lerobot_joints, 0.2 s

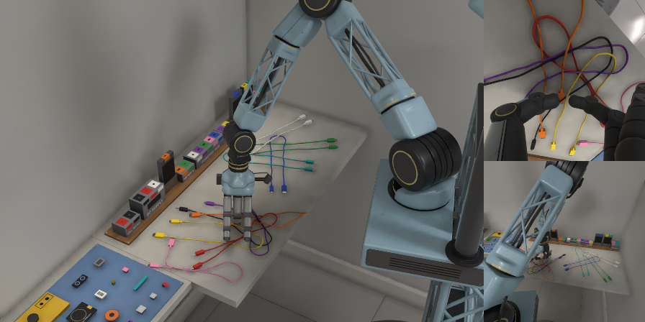R joints 43 52 38 122 -53 25 -72, 579 -65 857, 0 15 -99, -27 95 15, 14, tips 0 -20 158, 30 124 157, 0 17 160, -30 125 156. Torso joints 592. Base. Camera 116 1435 2290, 22 -76 -61, -96 -27 -2
{"j1.pos": 43.4, "j2.pos": 51.5, "j3.pos": 37.7, "j4.pos": 122.2, "j5.pos": -53.4, "j6.pos": 25.4, "j7.pos": -71.8, "grip.pos": 9, "thumb_x.pos": 0.0, "thumb_y.pos": -20.1, "thumb_z.pos": 158.0, "index_x.pos": 30.3, "index_y.pos": 124.5, "index_z.pos": 157.3, "middle_x.pos": 0.0, "middle_y.pos": 17.4, "middle_z.pos": 160.2, "ring_x.pos": -30.3, "ring_y.pos": 125.0, "ring_z.pos": 156.5, "t1.pos": 592.5, "forward.pos": 0.0, "left.pos": 0.0, "turn_left.pos": 0.0}

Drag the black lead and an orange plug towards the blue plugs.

{"j1.pos": 42.4, "j2.pos": 51.7, "j3.pos": 35.7, "j4.pos": 122.8, "j5.pos": -54.3, "j6.pos": 23.4, "j7.pos": -69.8, "grip.pos": 9, "thumb_x.pos": 0.0, "thumb_y.pos": -20.1, "thumb_z.pos": 158.2, "index_x.pos": 30.3, "index_y.pos": 124.7, "index_z.pos": 157.1, "middle_x.pos": 0.0, "middle_y.pos": 18.1, "middle_z.pos": 159.9, "ring_x.pos": -30.3, "ring_y.pos": 124.9, "ring_z.pos": 156.6, "t1.pos": 592.5, "forward.pos": 0.1, "left.pos": 0.0, "turn_left.pos": 0.0}
